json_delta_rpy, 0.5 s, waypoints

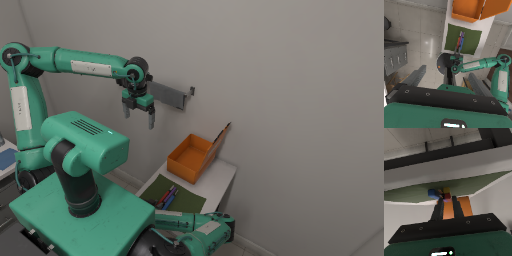R 414 22 38, 82 1 -57, -1 100 0, 22. L 408 115 529, 0 0 -100, 0 -100 0, 108. Base. Camera -138 -368 1063, 72 33 -61, 49 -87 10

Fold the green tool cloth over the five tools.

{"right": {"position": {"x": 5.3, "y": 2.0, "z": 25.5}, "rotation": {"roll": 3.5, "pitch": 2.3, "yaw": -4.0}, "grip": 0.23}, "left": {"position": {"x": 5.0, "y": 14.6, "z": -43.6}, "rotation": {"roll": 0.0, "pitch": 0.2, "yaw": 0.5}, "grip": 0.87}, "base": {"forward": 0.0, "left": -0.1, "turn_left": 0.0}}
